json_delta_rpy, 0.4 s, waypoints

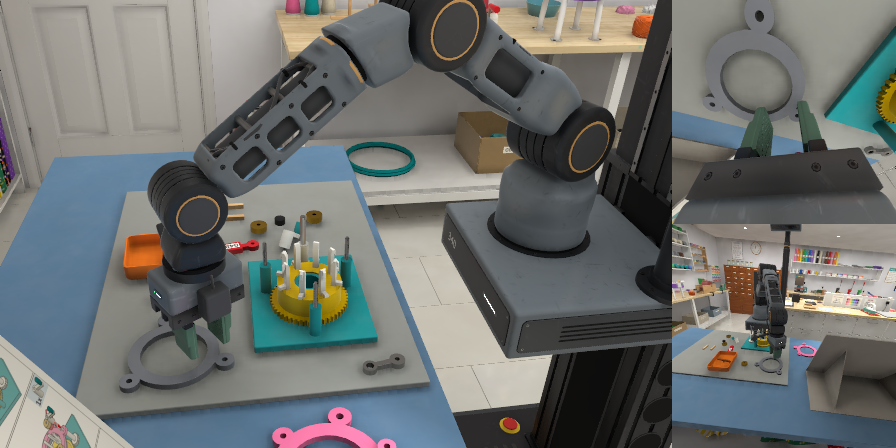R 580 186 51, 0 -1 -100, -85 -53 1, 33. Base. Camera 529 799 573, -15 -84 -52, -99 16 3

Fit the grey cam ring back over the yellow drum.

{"arm": {"position": {"x": 54.3, "y": -88.6, "z": 0.3}, "rotation": {"roll": 0.2, "pitch": 0.2, "yaw": -13.1}}}
